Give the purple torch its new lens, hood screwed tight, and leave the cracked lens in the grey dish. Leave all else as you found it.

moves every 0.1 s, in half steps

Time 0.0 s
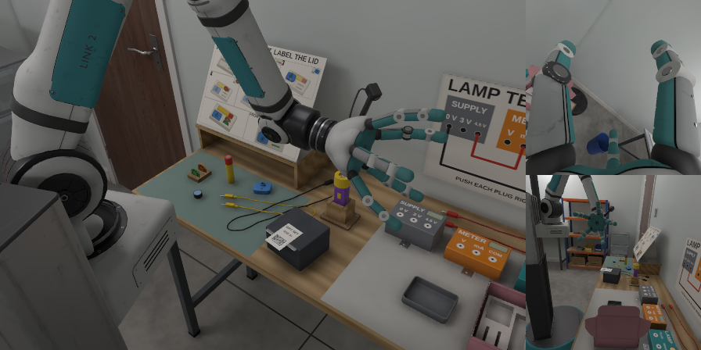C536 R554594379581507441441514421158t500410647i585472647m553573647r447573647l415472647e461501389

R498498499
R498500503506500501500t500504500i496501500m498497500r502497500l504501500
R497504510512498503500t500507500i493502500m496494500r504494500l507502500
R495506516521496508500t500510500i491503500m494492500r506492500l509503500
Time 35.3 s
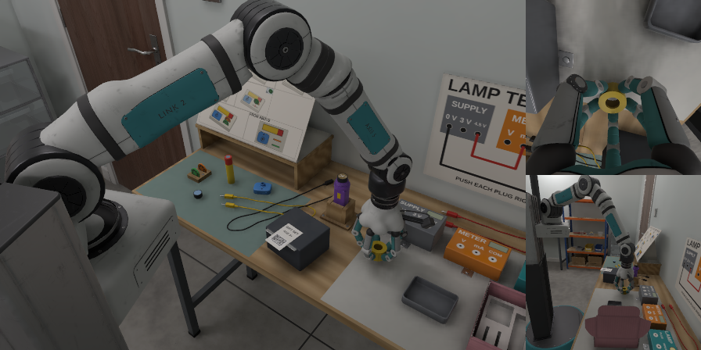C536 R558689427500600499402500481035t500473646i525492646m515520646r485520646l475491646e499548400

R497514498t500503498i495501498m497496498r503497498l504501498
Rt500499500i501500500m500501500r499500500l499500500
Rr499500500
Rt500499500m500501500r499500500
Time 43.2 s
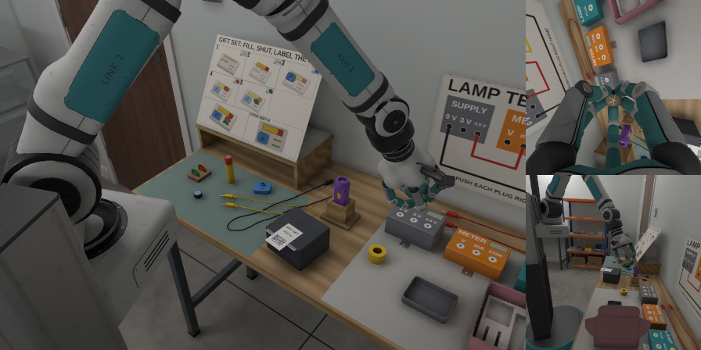C536 R573640414541590514415533540022t500482646i517494647m511516646r488516646l482494646e478510384

R528526433498526527500
R522530443496522530500
R519532448493520531500
R515538451492520533500
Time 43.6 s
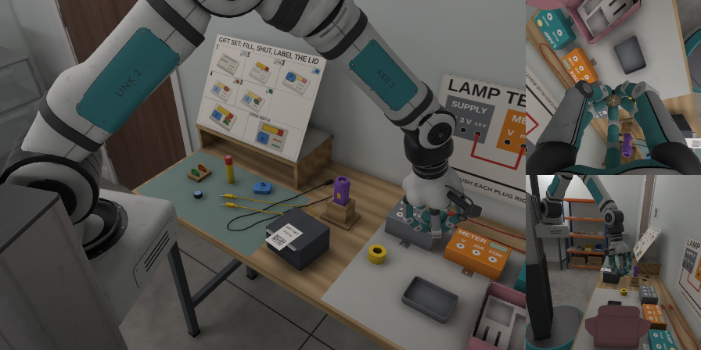C536 R578647402522597505417516553022t500482646i517494647m511516646r488516646l482494646e487518381

R513546454494520534500i488504493l512505493
R514560457494518529500
R512572463495514525500
R506568478496510514500
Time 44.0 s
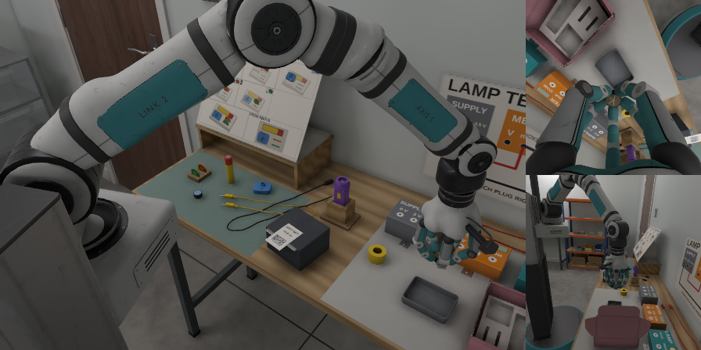C536 R580661394501600500422501563022t500482646i517495646m511516646r488516646l481494646e499533379

R501552491499504506500
R497526498
R497508498
hold
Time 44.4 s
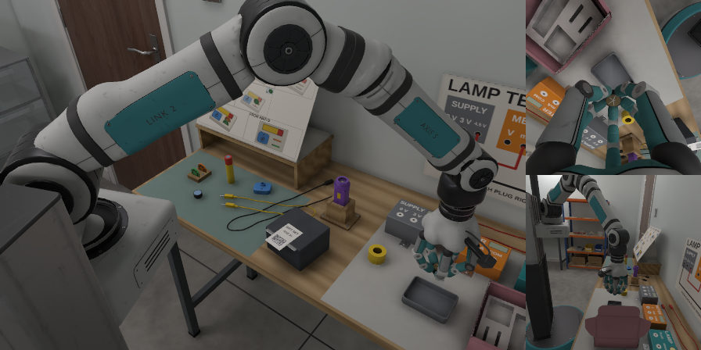C536 R580666393500600500423500563022t500482646i517495646m511516646r488516646l481494646e502539379

hold
R498516499
R497536501
R496558502
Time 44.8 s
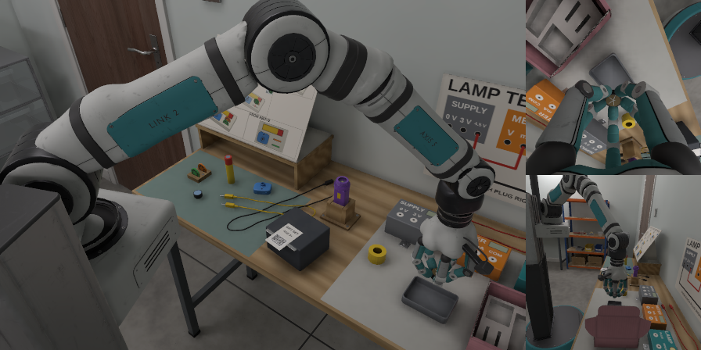C536 R580672393500600500423500563022t500482646i517495646m511516646r488516646l481494646e503542379

R498564503
R497562501
R497552501
R497540501
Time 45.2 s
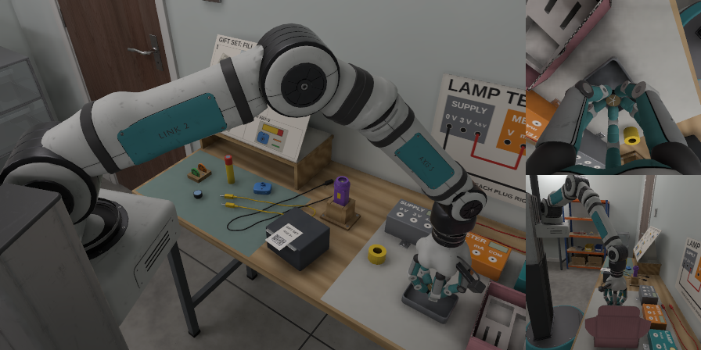C536 R580685394500600500422500563022t500482646i517495646m511516646r488516646l481494646e507551380

R496530500
R498524499
R498522499t500506498i491503496m495493496r504492496l510504495
R498512499t500502500i497501499m498498499r501497499l503501499
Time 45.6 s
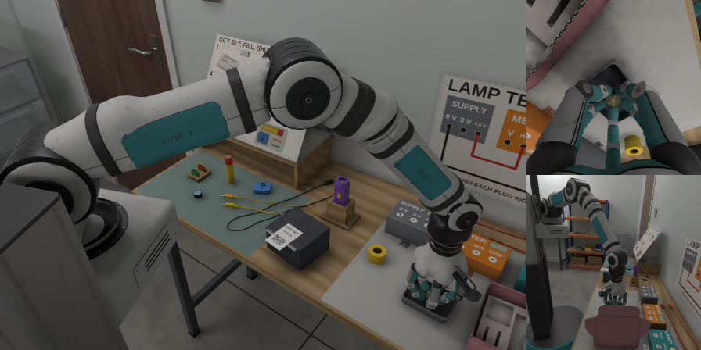C536 R580690394500600500422500563022t500482646i517494646m511516646r488516646l481494646e508556380

Rt500499500i501500500m500501500r500501500l499500500
hold
Rt500499499i501500499m501500499r500500499
Rm501500499r499500499l499500499
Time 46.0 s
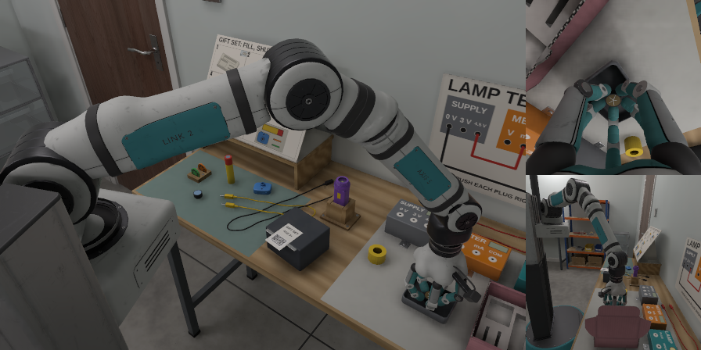C536 R580690394500600500422500563026t500480647i519494647m512517646r487518646l480494647e508556380

Rt500497500i502499500m502502500r498502500l498499500
Ri502499500r498502500l497499500
Rt500498500
Rm499500500r500499500
Rm499499500r501499500
hold
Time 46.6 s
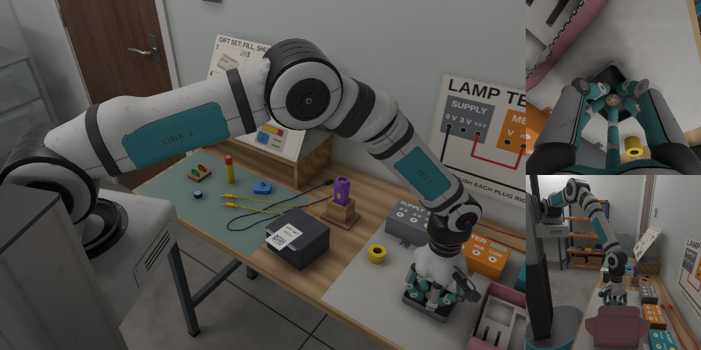C536 R580690394500600500422500563029t500478646i520493646m513518646r486518646l478493646e508556380

Rr501499500
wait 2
R498474499500506500500t500497500i506499500m502503500r498502500l495498500
R498446499500510500500t500493500i510497500m505506500r496506500l490497500
R496416500501512498500t500492500m505507500r496507500l493497500
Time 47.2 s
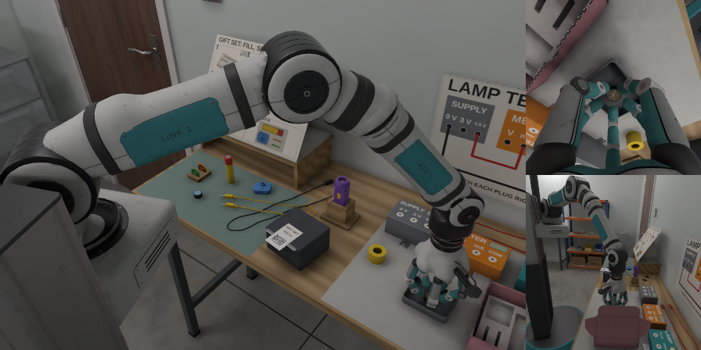C536 R580685394500600500425500566033t500475646i524492646m514520646r485520646l474492646e507552380

R488402505501516498500l496499500
R472400516501516494500i502499500
R451410532503514488500
R431430545507508481500
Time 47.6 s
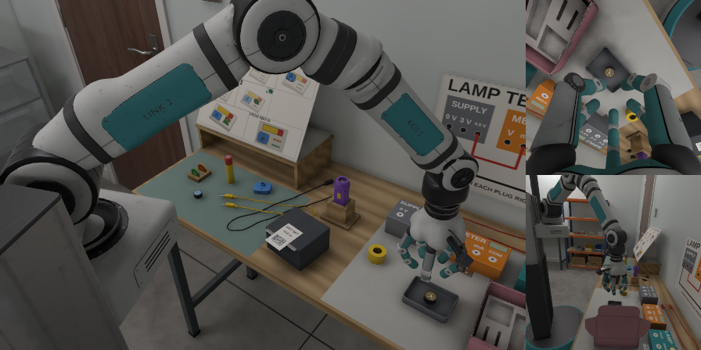C536 R575666398506600501433503574045t500469646i530490646m518525646r482525646l470491646e498533381

R418448556509504477500
R410460558512502477500
R409464560511502478500
R409470560511500481500
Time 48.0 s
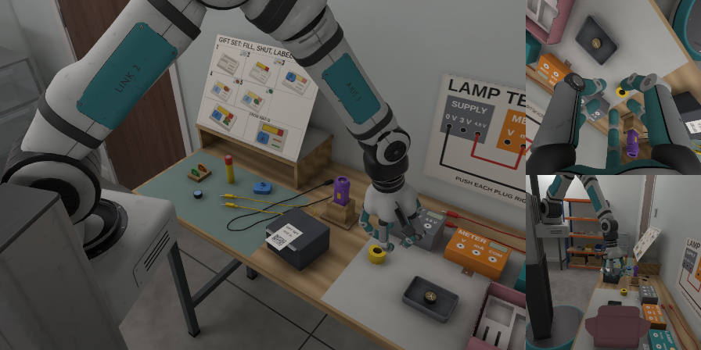C536 R558656410523597507436509576045t500469646i530490646m518525646r482525646l470491646e483515385

R409474563514498485500
R410478561513498489500
R408482562510498494500
R407488563508496498500
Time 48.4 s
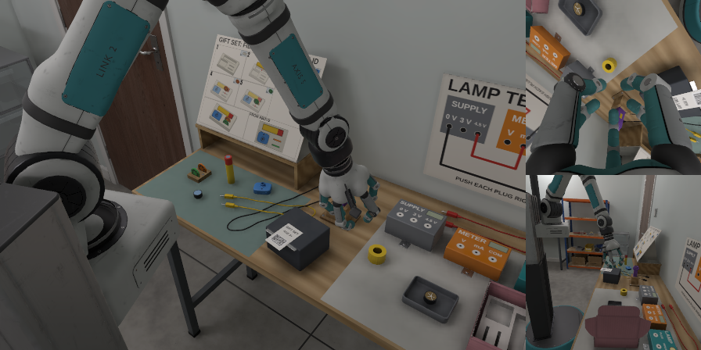C536 R541652422531594515436509576045t500469646i530490646m518525646r482525646l470491646e471507389

R408492564507494500500
R408496564507492504500
R407498566506492506500
R406500568505492508500
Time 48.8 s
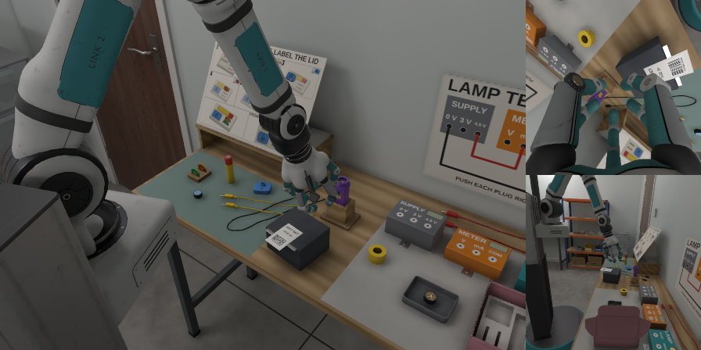C536 R522651435530593521432505574045t500469646i530490646m518525646r482525646l470491646e462503393

R406498568503490506500
R406498568503490506500
R406498568503490506500
R405500567503490506500
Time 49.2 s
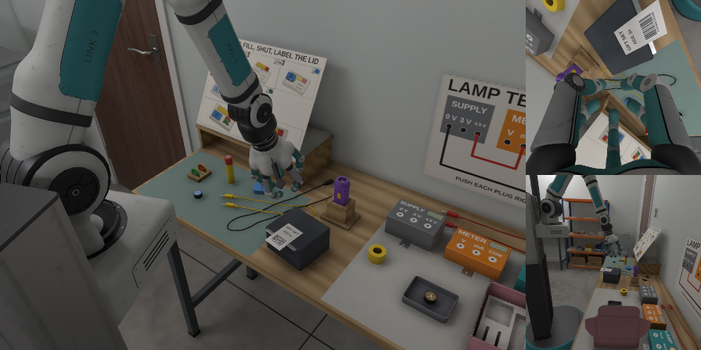C536 R501651451523594526427499568045t500469646i530490646m518525646r482525646l470491646e454502399

R404500568502490508500
R405500570499490509500
R406504568497490510500
R407508566494490510500
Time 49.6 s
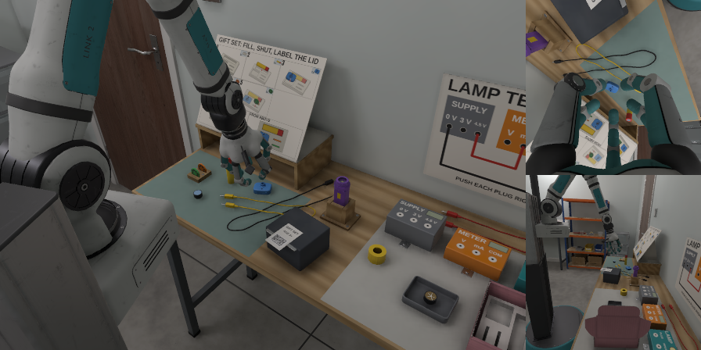C536 R481651465516595527422495563045t500469646i530490646m518525646r482525646l470491646e447503406

R407512566491490511500
R410514565488490512500
R411518564486492512500
R413522565482494510500
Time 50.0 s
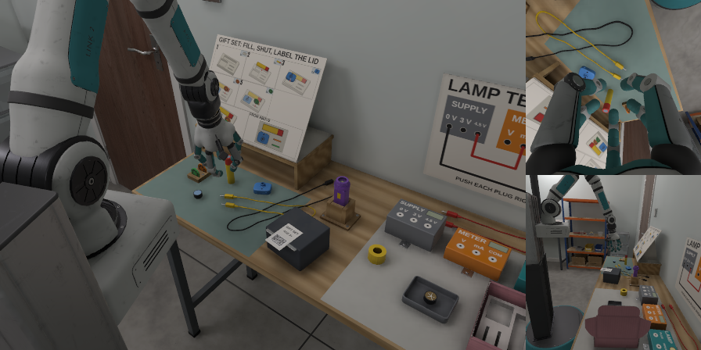C536 R462655479507598519419495558045t500469646i530490646m518525646r482525646l470491646e440507416

R414526563481494509500
R418534561481496509500
R425546556482498508500
R446566540486498504500
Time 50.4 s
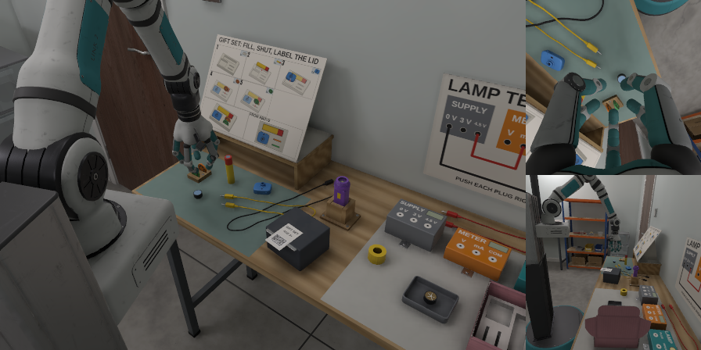C536 R444663492501600504418499557045t500469646i530490646m518525646r482525646l470491646e434518429

R468580523492498502500
R486574508
R497554501
R502528497
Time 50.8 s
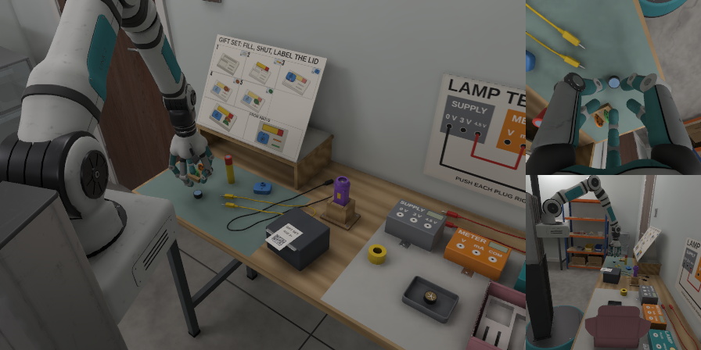C536 R439678496500600500417501556045t500469646i530490646m518525646r482525646l470491646e432530439

R502508497
hold
R501496498500500500500
hold
R501498498
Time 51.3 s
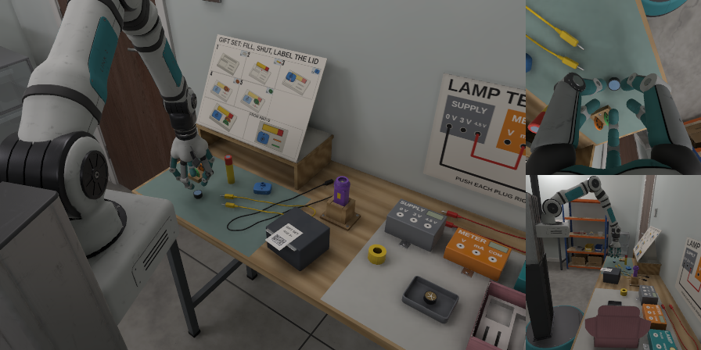C536 R439679496500600500417500556045t500469646i530490646m518525646r482525646l470491646e432531439

hold
hold
R504498498
hold
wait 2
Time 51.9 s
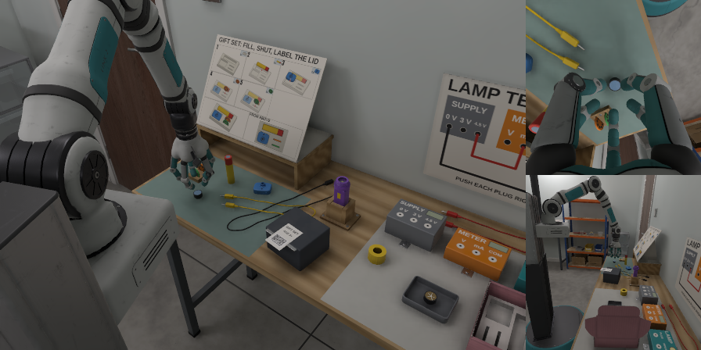C536 R439679496500600500417500556045t500469646i530490646m518525646r482525646l470491646e433531439

R499516497
R498536496t500501500i499500500m500499500r500499500l501500500
R498544496500498500500t500504500i496501500m498497500r502497500l504501500
R498540499
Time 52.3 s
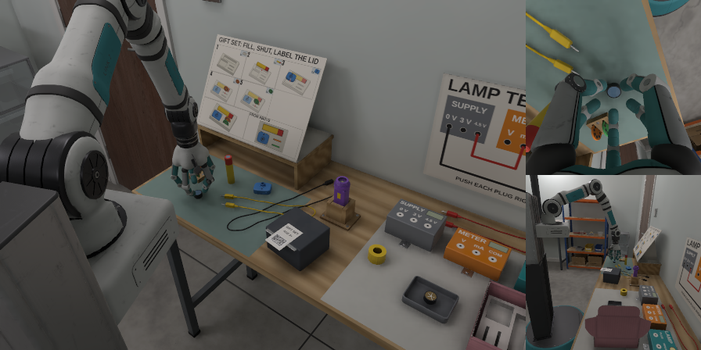C536 R439686496500600500417501555042t500471646i528491646m517524646r483524646l472491646e433536442

R499534497t500504500i496501500m498497500r502497500l504501500
R500528496t500502499i497501499m498497499r502497499l504501499
R501516498t500501500i500500501m500500501r500500501l501500500
Rt500501500i499501500m499499500r501499500l501500500
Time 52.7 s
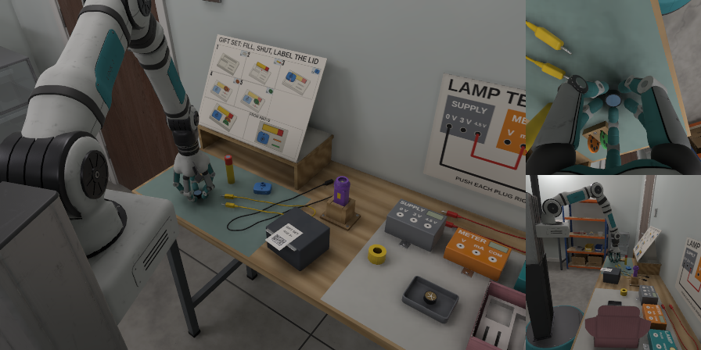C536 R439692496501600500417501555037t500474646i525491646m516522646r484522646l475492646e433541444

Rt500504499i495502498m497496498r503496498l505502498
Rt500501500i498501500m499498500r501498500l502501500
Rt500504501i496501501m498497501r502497501l503501501
Rl502500501
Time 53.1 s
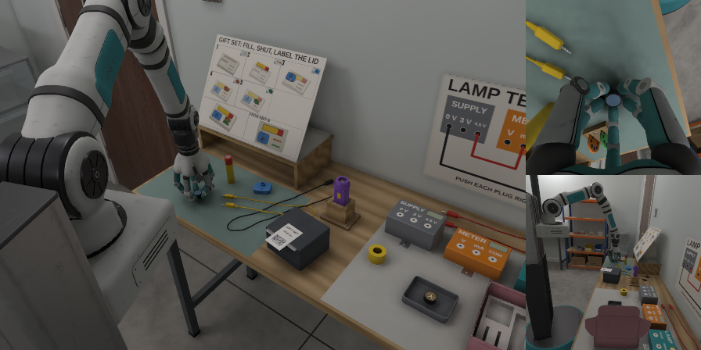C536 R439692496501600500417501555031t500477647i522493647m514519647r486519647l478493646e433541444

Rt500504500i496501500m498497500r502497500l503501500
Rt500505500i494502500m497495500r503495500l505501500
Rt500505500m497495500r503495500
Rt500500499i495502500m498498500r500499500l504501500
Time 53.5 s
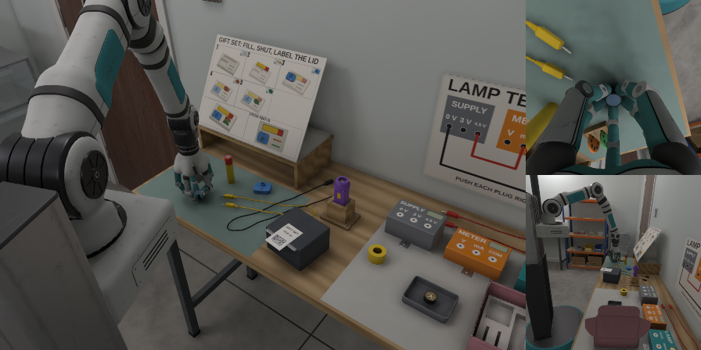C536 R439692496501600500417500555024t500481647i519494648m512516647r488517648l481494647e433541444

Rt500503498i496501497m497497497r503497497l503501498
Rt500506497i491503495m495493495r506493495l507503496
Rt500510496i488504492m493489493r509489493l511504493
Ri488504493l512504493
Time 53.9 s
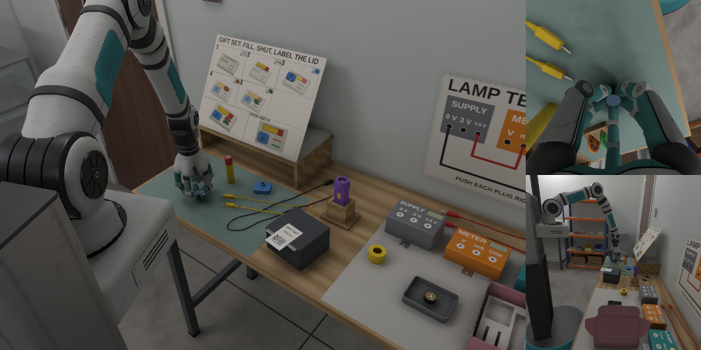C536 R439692496501600500417501555022t500482646i517494647m512516646r488516647l482494646e433541444

Rm492490494
hold
hold
R502474497500496500500
R502448497500492500500
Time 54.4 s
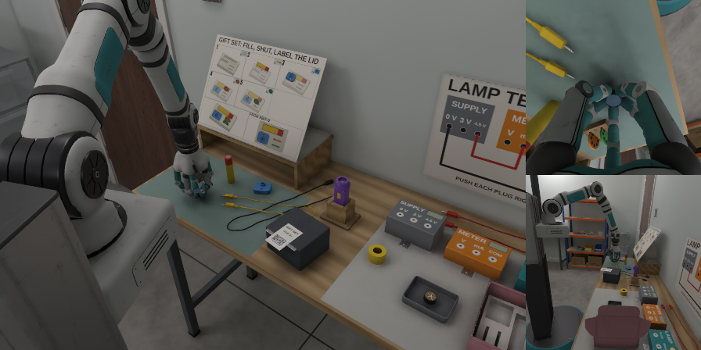C536 R439688496501600500416501553022t500482646i517494646m511516646r489516647l482494646e433539444

R501422498500488500500
R502408497500486500500
R508398495503486499500
R518398492507488500500
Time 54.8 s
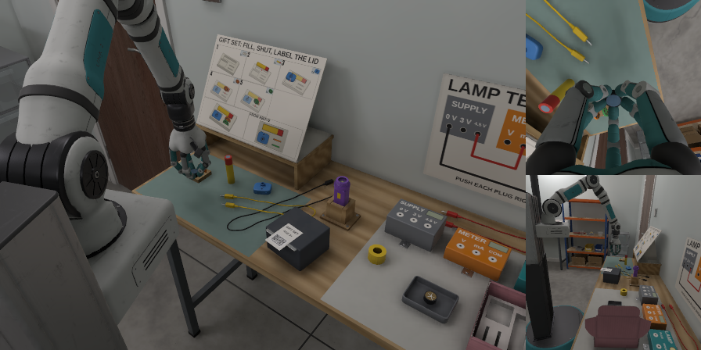C536 R439672495501600501411500546022t500482646i517494646m511516646r489516647l482494646e432526436

R538404487514490499500
R556414480521494496500
R572426473527498493500
R582436472529502490500
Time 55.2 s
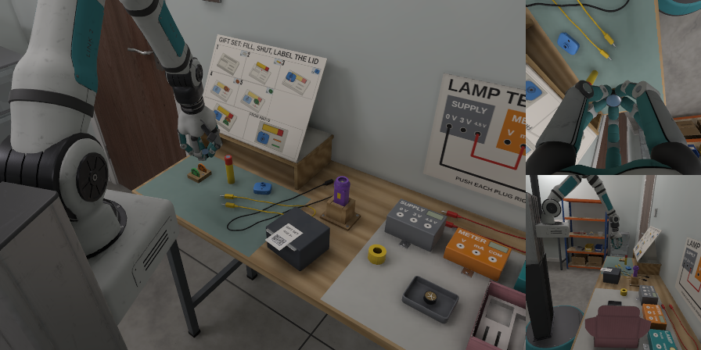C536 R452652491504598519409496541022t500482646i517494646m511516646r489516647l482494646e435511421

R587444470528504489500
R589450471526504487500
R593460469522506487500
R596468468515506486500
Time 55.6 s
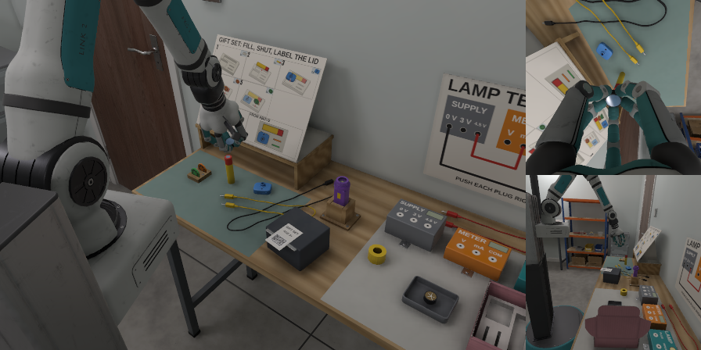C536 R472642486514593535410497544022t500482646i517494646m511516646r489516647l482494646e440503409

R600478469510506487500
R602484470507506488500i489504494r507489494l510503495
R603492468502508489500
R604496466498508492500
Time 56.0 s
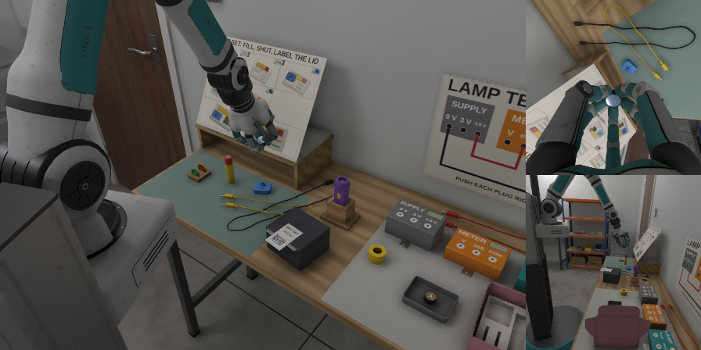C536 R493639480523590537412502548022t500482647i517494646m511516646r488516647l482494646e446502404

R604502466492506498500
R605504467487506502500
R604506469481506505500
R603508471477504507500
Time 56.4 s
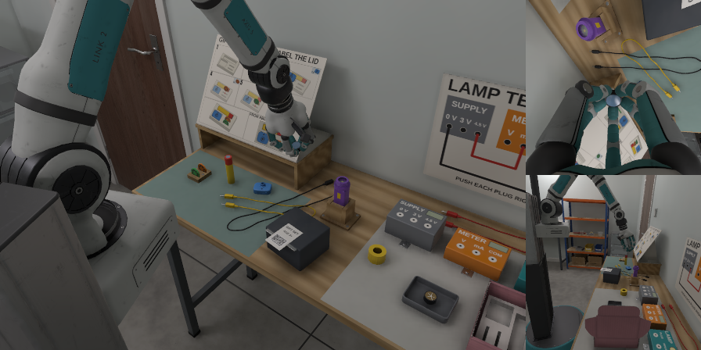C536 R515641474522594527414505551022t500482647i517494646m511516646r488516647l482494646e456505404

R601510471476502514500
R598514472473502519500
R589514476473502521500
R577512480476502521500
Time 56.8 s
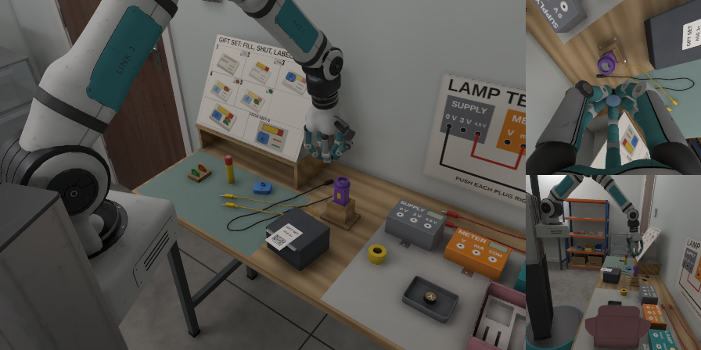C536 R535644468508599508414503551022t500482647i517494646m511516646r488516647l482494646e470516408

R559508484481500517500
R540506487487500513500
R518502492
R505500496497500501500
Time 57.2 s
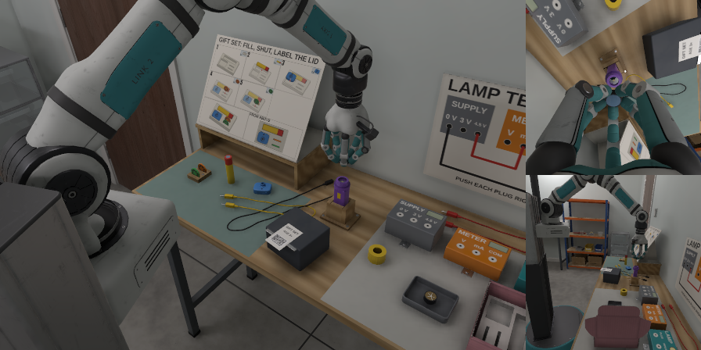C536 R542646466500600500414500551022t500482647i517494646m511516646r488516647l482494646e478525411

hold
hold
hold
Rt500508495m493490494r509489493l511504494
R497498501
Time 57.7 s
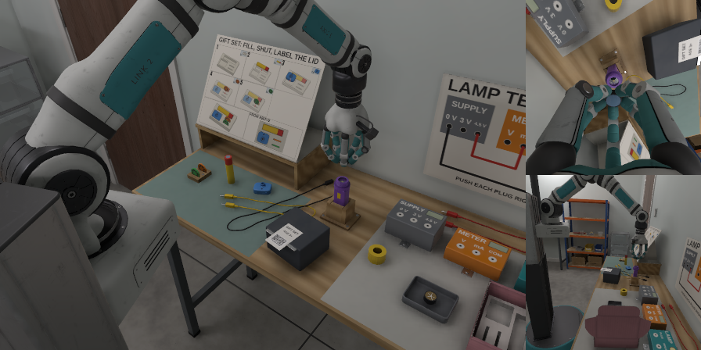C536 R542646466500600500414500551022t500482646i517494646m511516646r488516647l482494646e478525411

hold
R496498500
hold
hold
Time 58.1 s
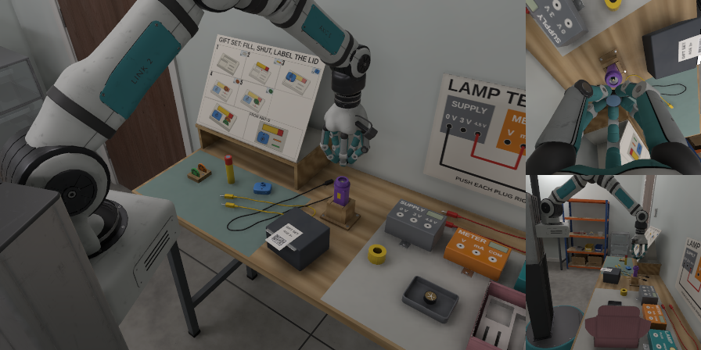C536 R542646466500600500414500551022t500482646i517494646m511516646r488516647l482494646e478525411

hold
R499512497
R499526497
R499538497
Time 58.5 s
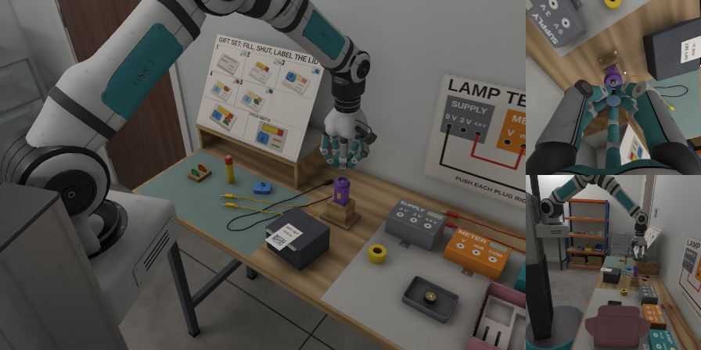C536 R542650466500600500414500551022t500482646i517494646m511516646r488516647l482494646e479527412

R498538499
R497536498
R498528499
R499520497500490500500
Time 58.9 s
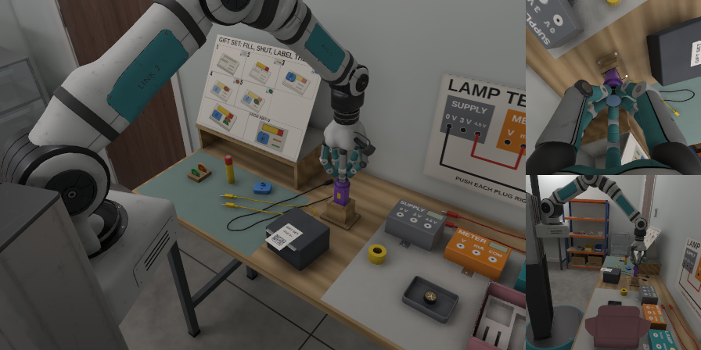C536 R541657466500600500414500550022t500482646i517494646m511516646r488516647l482494646e481531413

R499512497500480500500
R498508499503472499500
R498506499502466501500
R499506497500464500500
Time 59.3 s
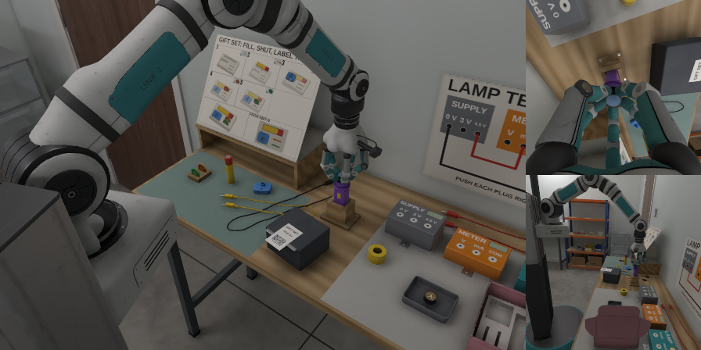C536 R542659466500600500405500530022t500482646i517494646m511515646r488516647l482494646e481532414

R499504497500464500500
R497504498500468500500
R498502499500476500500
R498500499501486498500
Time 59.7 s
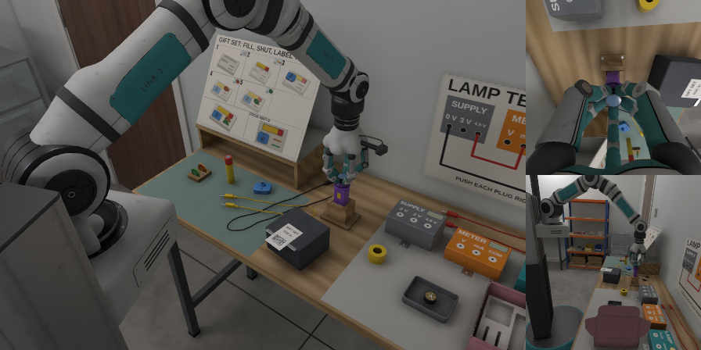C536 R542660466500600500401500511022t500482646i517494646m511516646r488516647l482494646e482533414

hold
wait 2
Rt500504498i494502497m496495497r504494497l505502497
R498496499t500501500i499500500m499500500r500499500l501500500
Rt500499500i501500500m500501500r500501500l499500500
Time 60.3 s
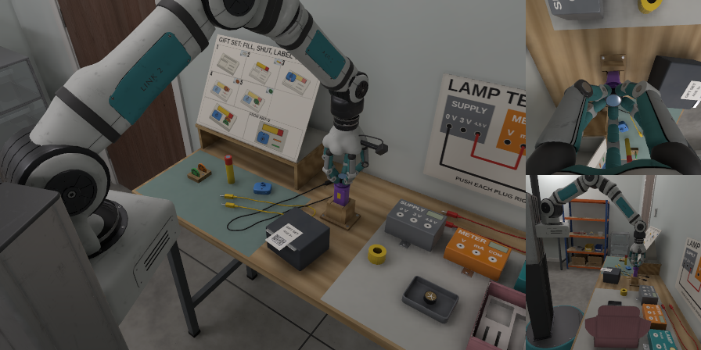C536 R542660466500600500400500509024t500481646i518494647m512516647r488516647l481494646e482533414

Rm501501500r500501500
Rt500499499i501500499r500501499l499500499
Rm501501499r499501499
Rt500495500i505498500m503504500r497504500l495498500
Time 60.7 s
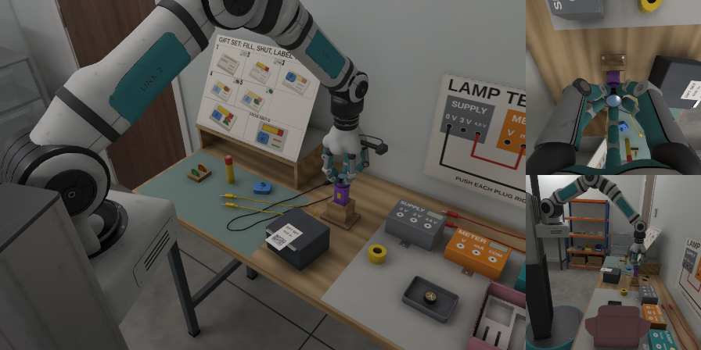C536 R542660466500600500400500509026t500480646i519494646m513517647r487518647l480494646e481533414

Rt500491501i509497500m505507500r495507500l492497501
Rt500488501i511496500m506509500r494508500l489496501
Rt500488500i512496500m507509500r493509500l488496500
Rt500490500i510497500m506508500r494508500l490497500
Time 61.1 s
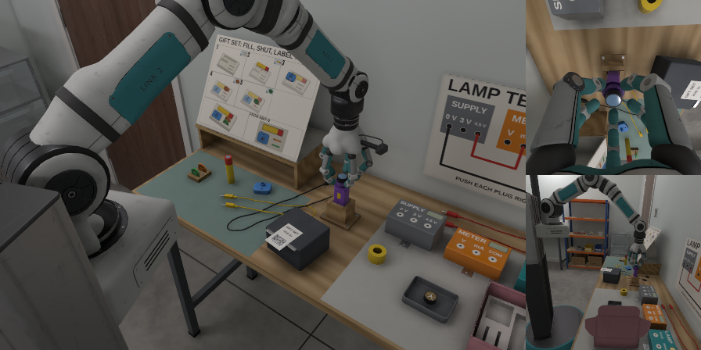C536 R542660466500600500400500509051t500466646i531490646m519527646r480527647l468490646e481533414

Rt500494500l494498500
Rr498503500
hold
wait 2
R499486497500496500500
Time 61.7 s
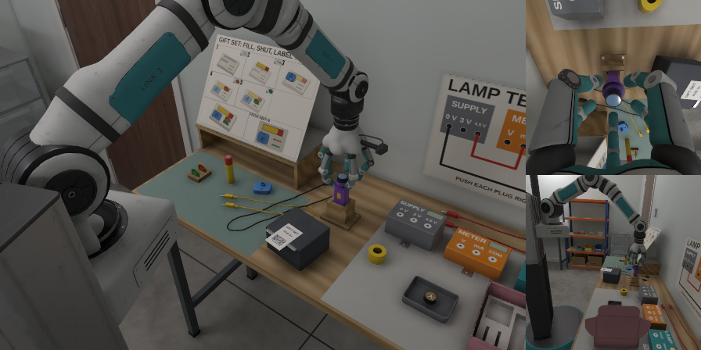C536 R541660466500600500400500509060t500462647i536488646m522531647r477531647l464488646e481533414

R501466494501492498500
R506448482505488491500
R513438466512486484500
R520442451516488477500
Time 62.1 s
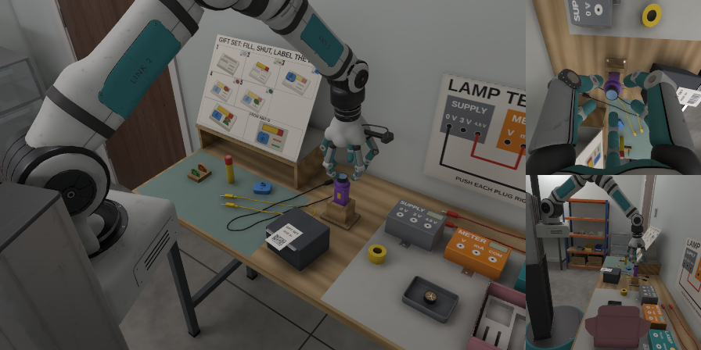C536 R544649461508599506400508500060t500462647i536488646m522531647r477531647l464488646e478524409

R522454443518492473500
R528476433515492474500
R534496423508490479500
R536522419497490489500
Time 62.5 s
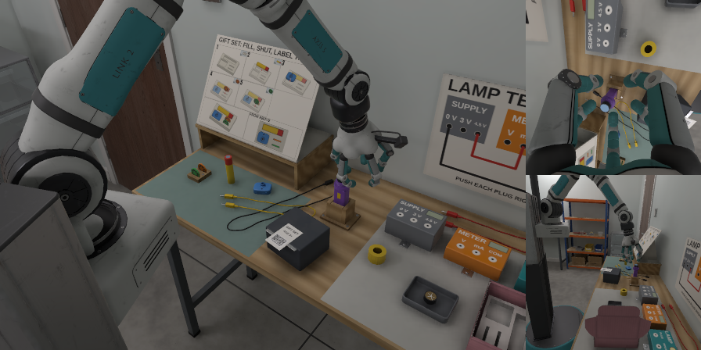C536 R551646447524596516403525495060t500462647i536488646m522531647r477531647l464488646e475514399

R532546422488490505500
R527562430483488518500
R524570440481488524500
R521574449483490525500
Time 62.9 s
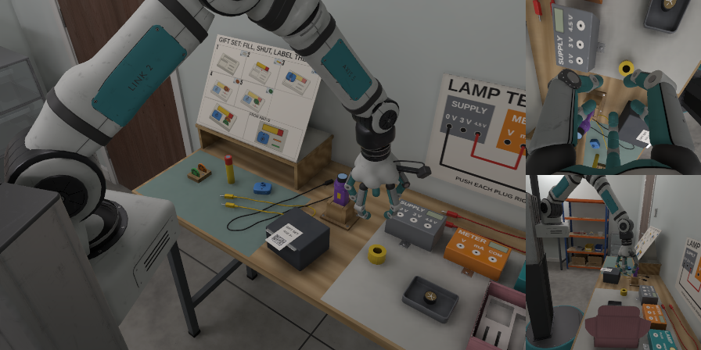C536 R556658434512599507402513485060t500462647i536488646m522531647r477531647l464488646e485523397

R516578458487492522500
R510572471491496515500
R503558483496498507500
R499534495
